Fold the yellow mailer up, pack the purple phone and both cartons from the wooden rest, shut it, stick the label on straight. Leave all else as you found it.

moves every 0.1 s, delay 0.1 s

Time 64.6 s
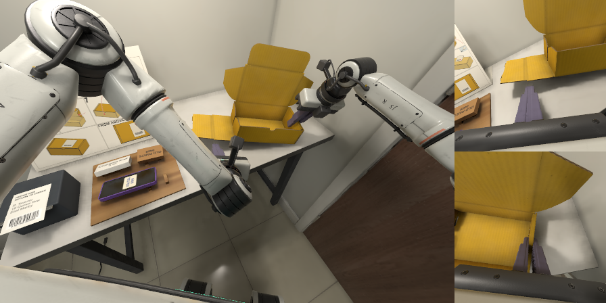C548 R565602375479590539598519510009e602550279 L494601347483546587598519509000e457517309 E509549

L495506527e492500501
L494492517499500498500
L492480506498500495500
R499500499501500495500 L490485501498500490500
R498501499501499489500 L489498501499499485500
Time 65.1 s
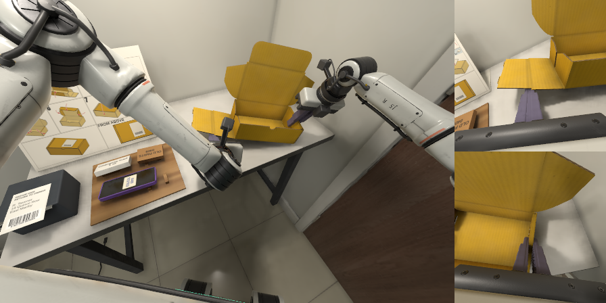C548 R564602376479590539598519508009e602550279 L490598357486548586599514508000e449514310 E509549

R497501500502499486500 L492502501500499483500
R497500500502498486500 L496498501500500484500e467505499
R499500500501498490500 L503486502500500488500e470503498
L509476503499500492500e482494496
L515474502499500495500
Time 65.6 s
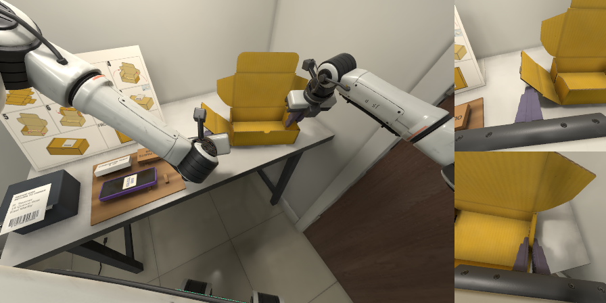C548 R563602375496592540600501508009e599547281 L489594358499553585599487509000e431513309 E509549

L519475502499501496500
L521478503499501495500
L523482504499500495500
L526488504498500495500e512494500
L528493504496502494500
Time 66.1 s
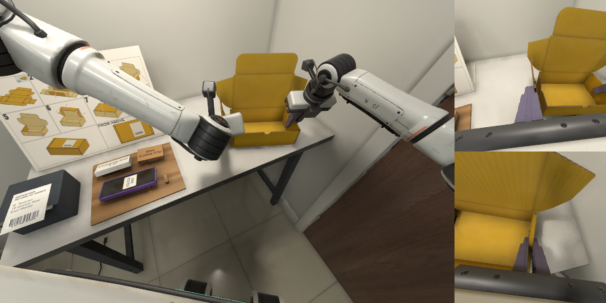C548 R563602375496592540600500509009e599547281 L500583359504554584597479509000e432509308 E509549

L526498507491503493500
R499500500 L523502510486504493500
L522507512484505495500
L522512513484505498500
L520516514483505501500
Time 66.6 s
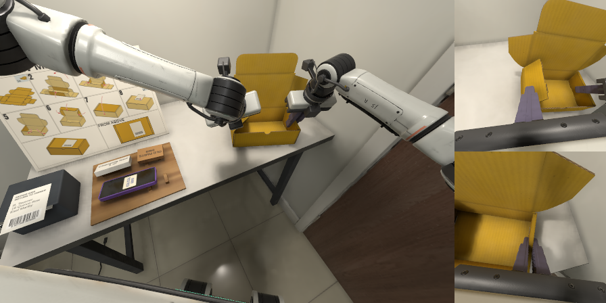C548 R564602376497592540600500508009e599547282 L513584364514571569596472509000e434509308 E509549

L516519513483505503500
L510520508485504506500
L505521503486503510500
L500521501486503511500
L496523499486502511500
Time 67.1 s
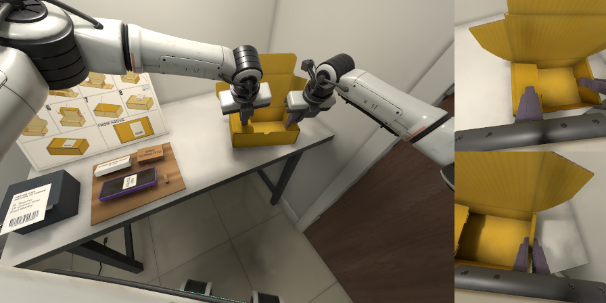C548 R563602376497591540600500508009e599547282 L519595368506591541599489509000e448517310 E509549

L494528499487500514500
L494534499487500516500
L488526497491500514500
L480511497496500510500
L473503498499500508500
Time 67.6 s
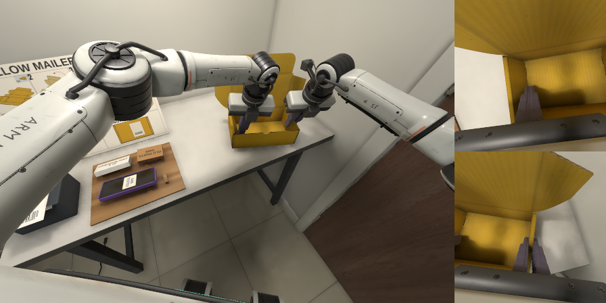C548 R562602375496591540600500509009e599547281 L516606367486596523599512508000e465526309 E509549

L469501499500499507500
L472501500500499506500
hold
hold
hold
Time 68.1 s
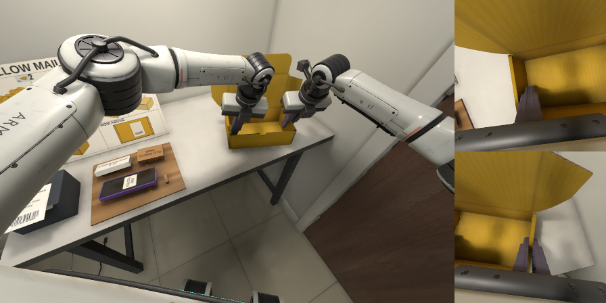C548 R560602375495591540599501510009e598548282 L510606366482596522598516507000e461525310 E509549

L488505502
L489509502
L490512502
L491516502
L490516501500499503500
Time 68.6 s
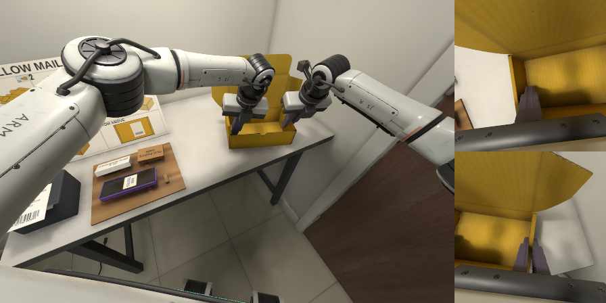C548 R560602375496591540600501510009e598548282 L510607366482596523598517508000e462525310 E509549

L490512501
L498507502500499500500
L510503503500499497500
L521495504501499492500
L528484504502500487500
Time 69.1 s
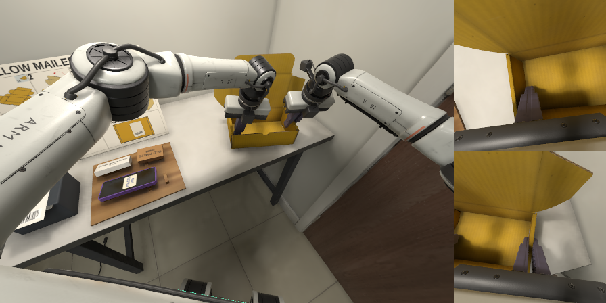C548 R562602375496591540600500509009e599548282 L514608367486596522599513509000e463527309 E509549

L522483503502500489500
L509492501
L502499500500500499500
hold
hold
hold
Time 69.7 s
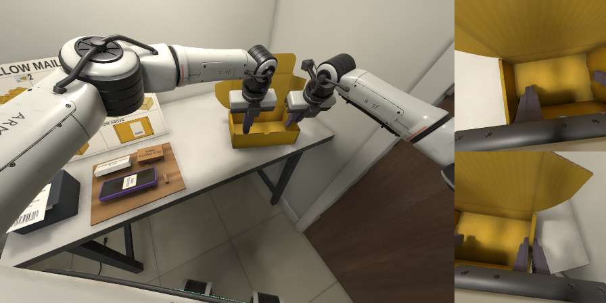C548 R563602375496591540600500509009e599547281 L521603368498597524600500509000e462525309 E509549

hold
R500501499 L500501499
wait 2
L489509499499500507500
L479516498499500513500
L476511498499500512500
